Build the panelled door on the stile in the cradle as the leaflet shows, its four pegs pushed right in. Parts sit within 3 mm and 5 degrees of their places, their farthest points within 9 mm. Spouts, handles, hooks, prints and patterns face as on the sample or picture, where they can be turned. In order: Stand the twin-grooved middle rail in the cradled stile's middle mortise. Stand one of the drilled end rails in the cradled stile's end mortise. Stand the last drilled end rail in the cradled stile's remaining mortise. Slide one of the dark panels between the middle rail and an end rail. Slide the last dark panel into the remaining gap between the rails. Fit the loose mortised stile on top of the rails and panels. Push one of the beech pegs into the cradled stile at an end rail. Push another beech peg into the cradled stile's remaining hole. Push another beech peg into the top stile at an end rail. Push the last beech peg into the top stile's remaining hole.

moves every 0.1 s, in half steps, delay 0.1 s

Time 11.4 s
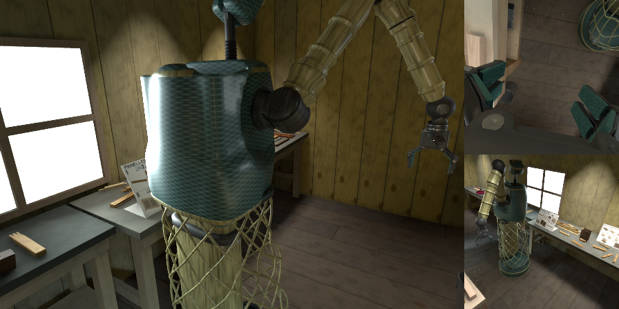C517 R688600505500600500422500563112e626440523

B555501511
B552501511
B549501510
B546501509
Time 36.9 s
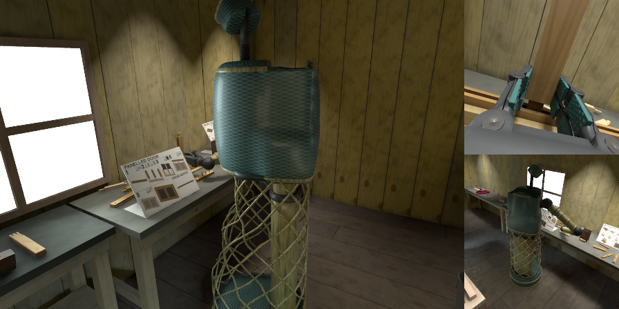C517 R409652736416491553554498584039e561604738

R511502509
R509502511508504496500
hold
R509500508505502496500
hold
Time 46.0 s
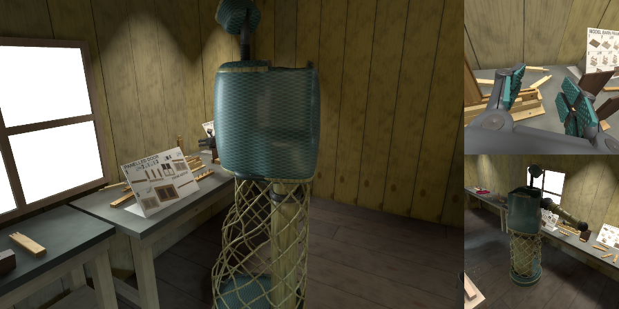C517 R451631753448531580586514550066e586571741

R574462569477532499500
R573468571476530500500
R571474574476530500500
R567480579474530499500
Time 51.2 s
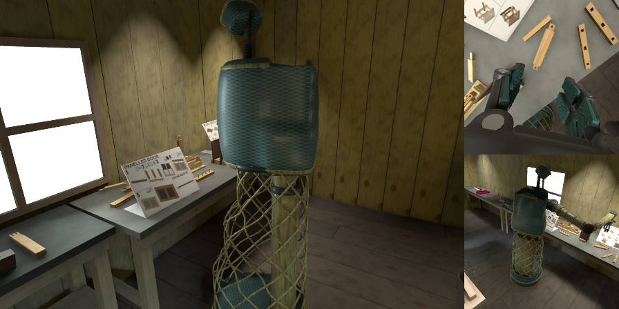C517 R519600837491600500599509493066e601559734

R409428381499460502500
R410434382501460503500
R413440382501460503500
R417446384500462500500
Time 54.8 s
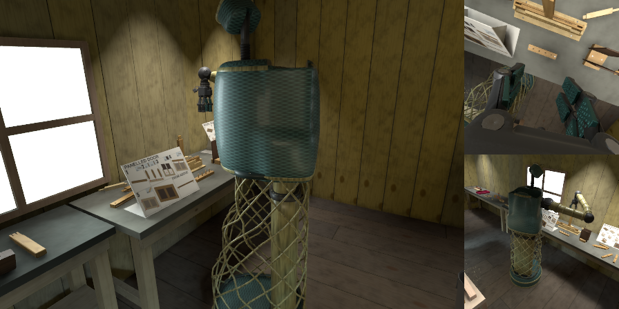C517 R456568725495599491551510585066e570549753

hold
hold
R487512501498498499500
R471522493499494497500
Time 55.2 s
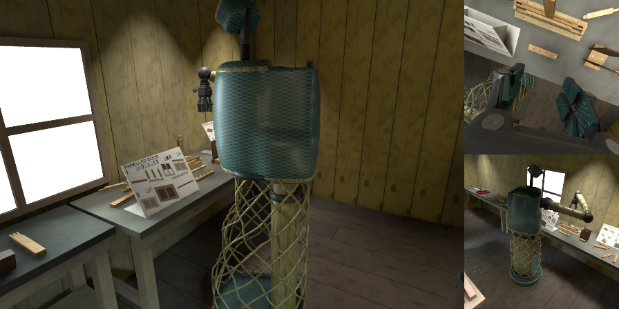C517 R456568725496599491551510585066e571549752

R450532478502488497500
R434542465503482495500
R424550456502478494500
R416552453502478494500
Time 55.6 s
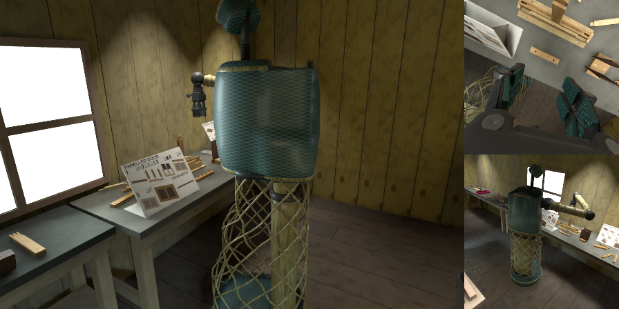C517 R445577721500600491542508590066e560544756

R413556454503478492500
R414556456503478492500
R415558458504478493500
R416558460504476493500e384484504
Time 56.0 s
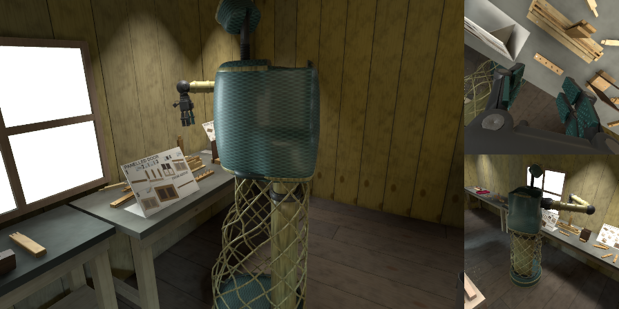C517 R426589712508599493527505596066e535536761

R416558463504476493500e380492496
R415560465503476492500
R416562468504474491500
R416560468507474490500
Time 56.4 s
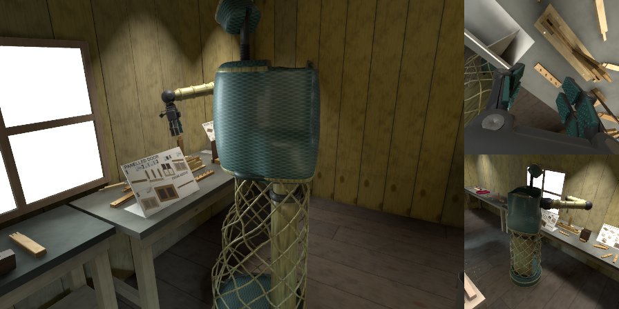C517 R408602703516599498509500600066e508533760

R415558462507474490500
R415556458508472488500
R415556458508472488500e373512453
R415556462508472488500e374518447
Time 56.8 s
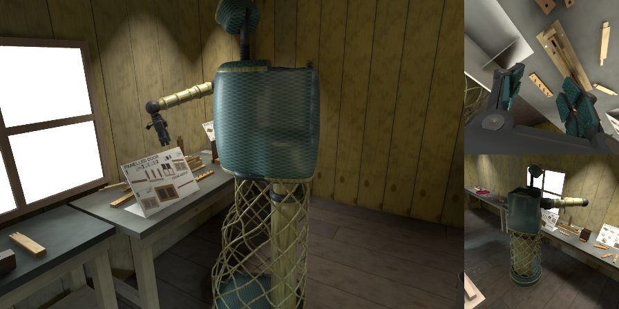C517 R390615696525597507488496599066e479532753

R416558463509472487500e376520436
R415558462510472485500e377518429
R414558459510470485500
R414552456510470485500
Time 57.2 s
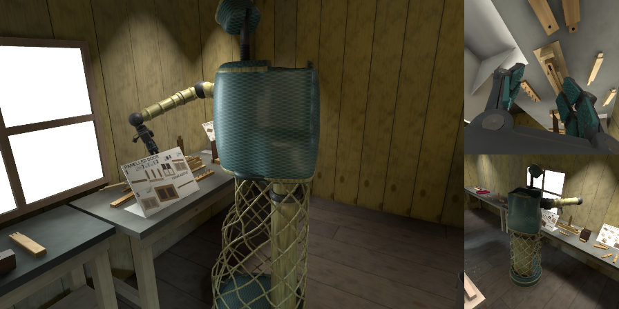C517 R371627688534592519468493594066e452537740

R417558459511470483500
R414552459511470483500
R414554459509468482500
R414554459509468482500
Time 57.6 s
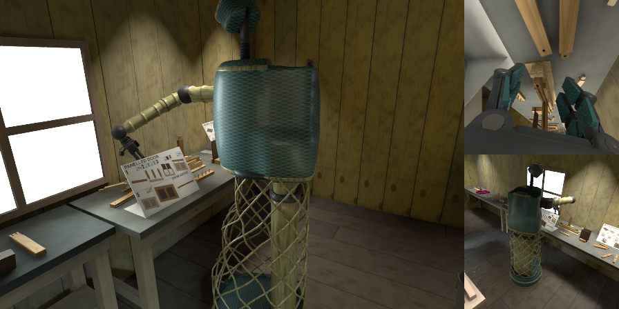C517 R353640679540585533446492584066e428542719

R414552456509470482500e416550374
R415550458511470481500e427558369
R420548461511470483500
R429542467510472485500
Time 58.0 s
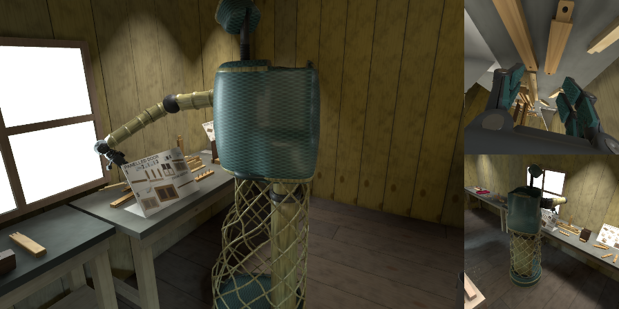C517 R335652670544576548429497570066e409553692

R447528474507480490500
R466518482504486493500
R483506493
hold
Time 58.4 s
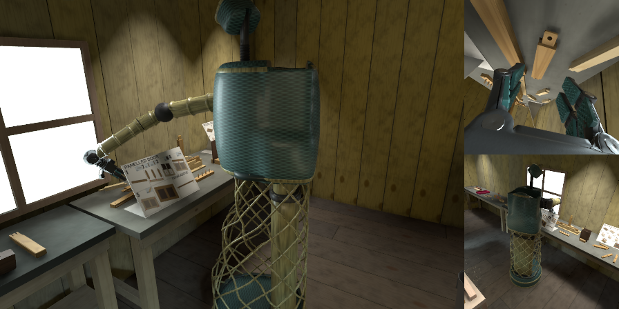C517 R325658665543571556420501560066e402562670

hold
hold
R501500498
hold
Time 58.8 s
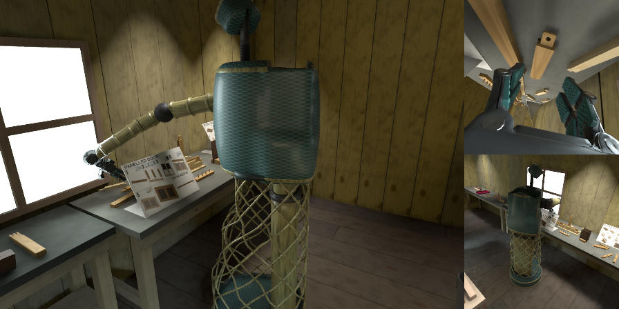C517 R324658665542571557420500560066e401563669

R502500501
R501502506
R502504508
hold
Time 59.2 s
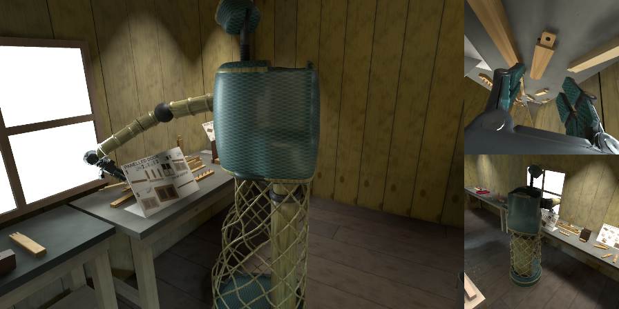C517 R325658666542571557420500560066e401563669

R502500501
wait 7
R500498500
hold
hold
hold
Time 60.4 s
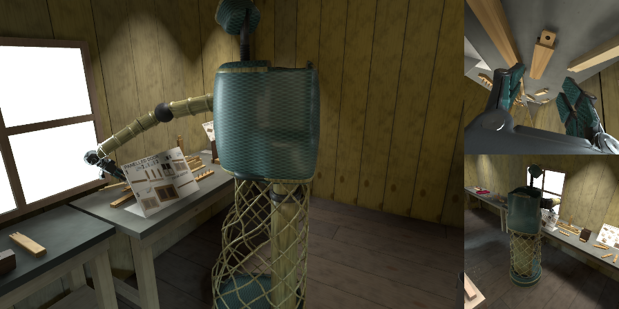C517 R325658666542571557420500560066e401563670

R505512503
R512528508
R518546512500498500500
R522558514
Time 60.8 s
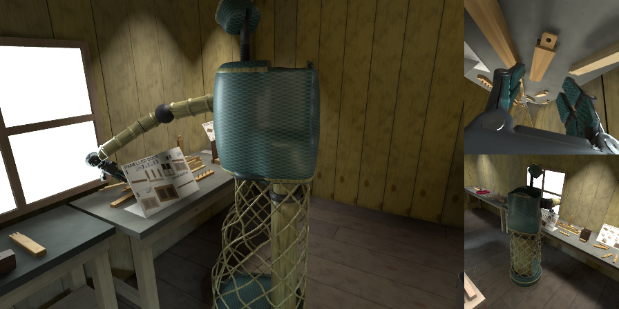C517 R326662668542571557420500560066e402564670

R525560517
R522554517
R515538513
R512524508
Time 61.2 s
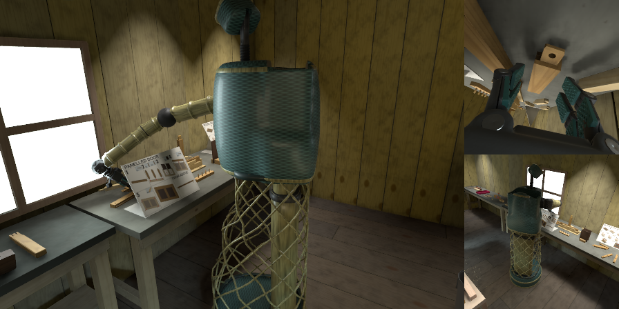C517 R331674671542571557419500559066e404571672

R505514503
R502506501
hold
R500498500500500500464
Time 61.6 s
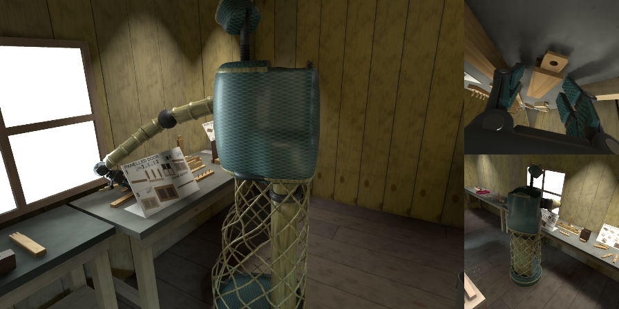C517 R332677672542571557419500559066e405573672

hold
hold
hold
hold
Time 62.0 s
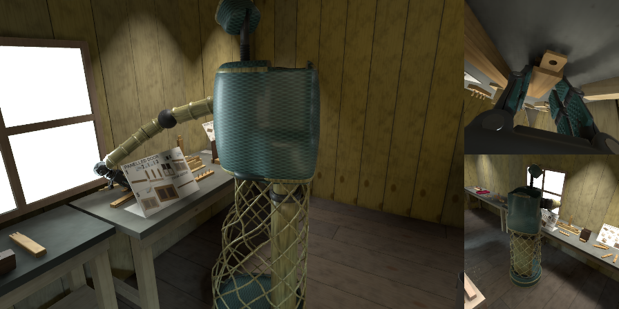C517 R332677672542571557419500559039e405573672

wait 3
R500482500
R502464501
R509450508494494498500
R519446515486490496500
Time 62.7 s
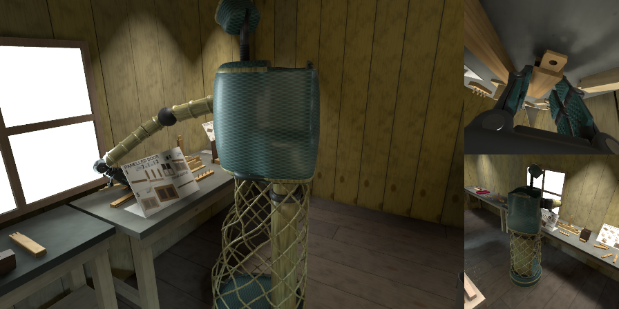C517 R332672672541571557419500558039e405570675

R525444524478484493500
R530448530473480489500
R537450532471478490500
R537450532469478489500
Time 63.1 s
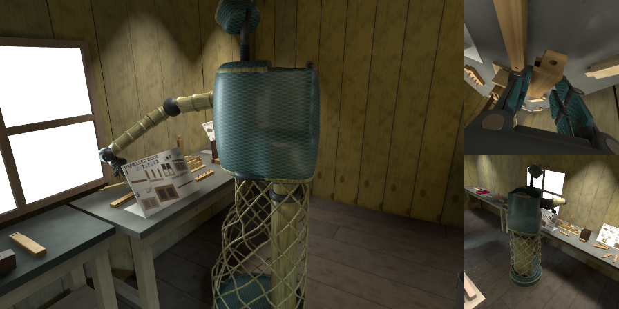C517 R338661678538578550412513546039e410558692

R537450532469478489500
R535450531469478489500
R535450531471478490500
R535450531472478488500
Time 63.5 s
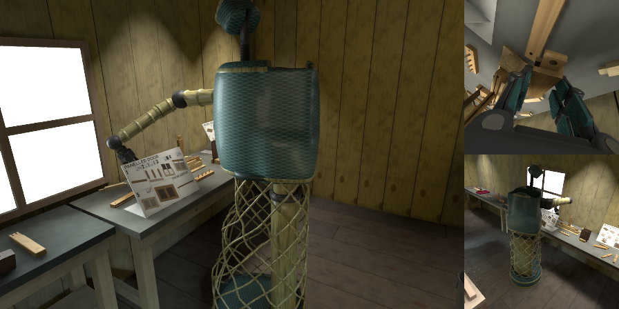C517 R346650685536586538407528525039e420548709

R536450529469478489500e552484562
R536452529469478489500
R536454529469478489500
R537454527469480489500
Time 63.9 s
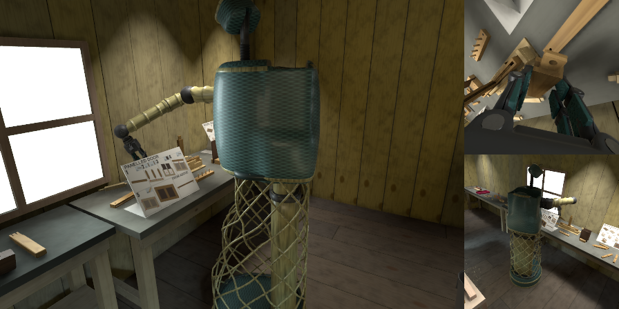C517 R353640691537590524407538502039e432543723

R535452526471480490500
R537454525471480490500
R537456525469480489500
R537458525469480489500
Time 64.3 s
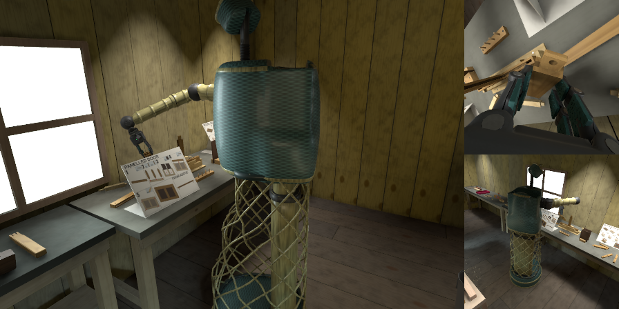C517 R361630697541591509412542478039e443540733

R536460522468480490500
R534460521470480492500
R534464521470480492500
R532466517468480490500
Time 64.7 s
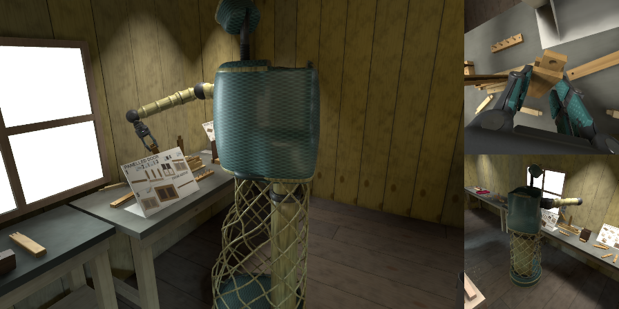C517 R369622702546588494420539455039e452539740

R533470515467482492500
R532474514468482493500
R528478512467482495500
R523480508466482497500
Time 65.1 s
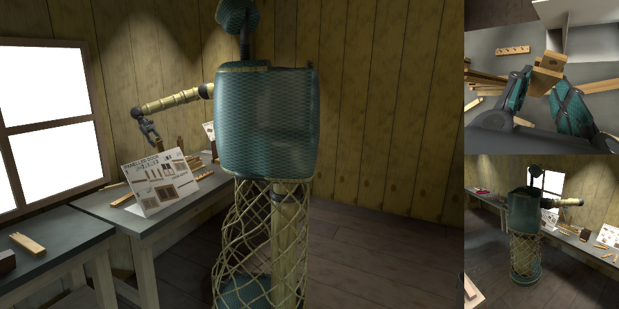C517 R376616706552583480429529436039e459539744

R520488506466482497500
R517496504468482498500e511526505
R512502503470484502500e505524503
R509504501473486501500e506518502
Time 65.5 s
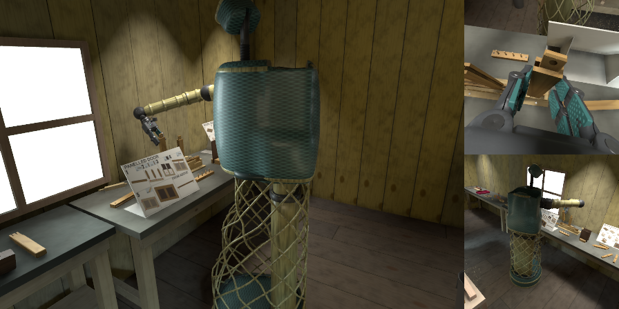C517 R380614707557575467439512421039e462543746

R504502501480490501500
R502502497487494501500
hold
R501498498498500499500
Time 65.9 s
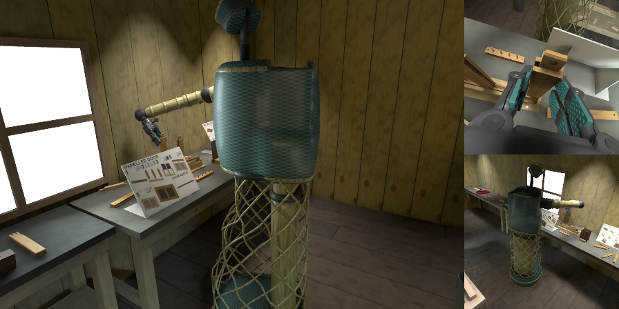C517 R381615707559571461445500417039e463546746

R500498500
R500498500500500500500
R499500497
R501512496
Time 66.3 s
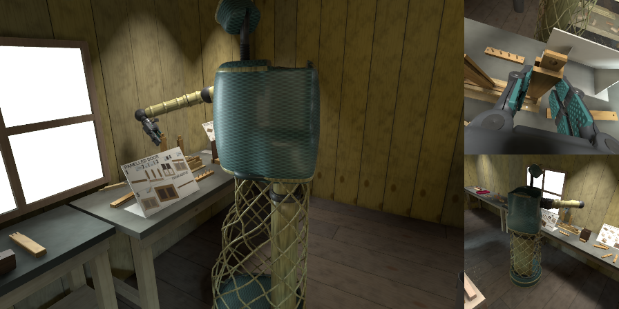C517 R381615708559571461444500417039e463546746

R502524494498500499500
R501526496
R499522497500500500500
R499520497
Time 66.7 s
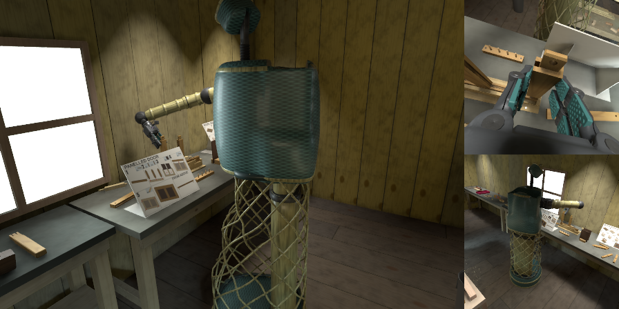C517 R381620707559570460444499417039e462548746

R501520498
R501524498502500501500
R502534497
R502542497
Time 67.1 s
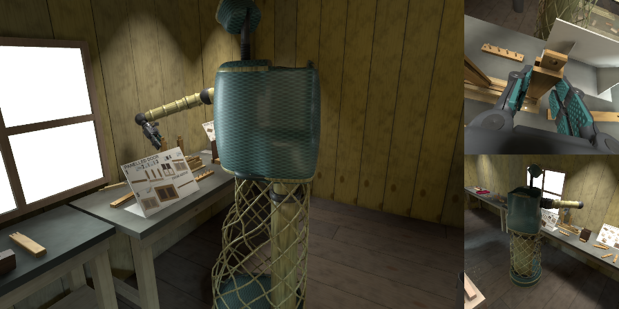C517 R381622707559570460445499417040e461549745

R503542499
R506540499502500504500
R506536499504500505500
R504530498
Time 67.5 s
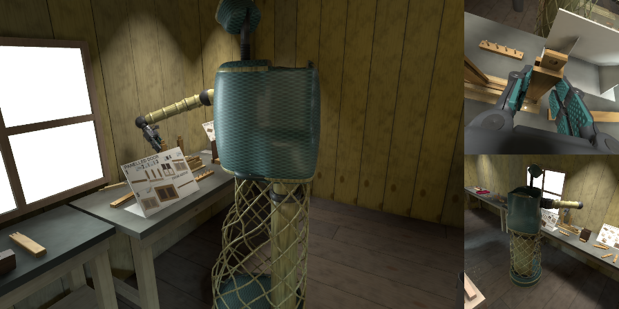C517 R381627707559570460445499417040e460551744

hold
hold
hold
R503510499
R500500500502500501522
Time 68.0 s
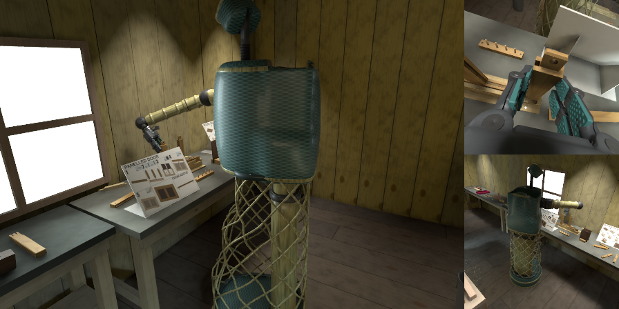C517 R381627706559570460445499417040e460551744

hold
R501498498
hold
hold
